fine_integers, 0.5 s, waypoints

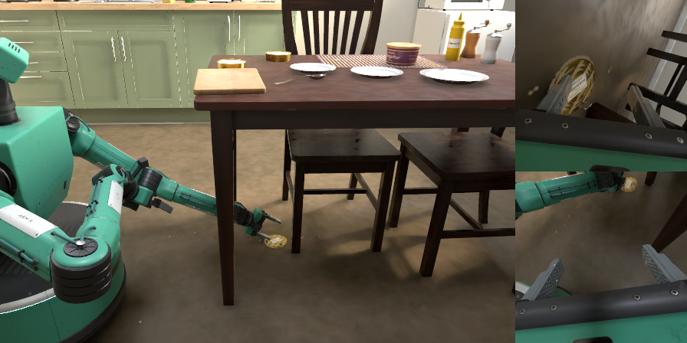R 426 26 397, 38 60 -71, 84 -54 -1, 110. L 834 391 50, 84 16 -52, 51 10 85, 79. Camera 712 -1059 1021, 3 90 -43, 100 -4 0
42638,2599,39723,-22795,-12508,-9418,10991,83397,39096,4966,14661,17737,9898,7858

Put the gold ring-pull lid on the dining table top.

42652,2589,39707,-22807,-12514,-9410,10991,83105,39181,4378,14764,17808,9883,7959
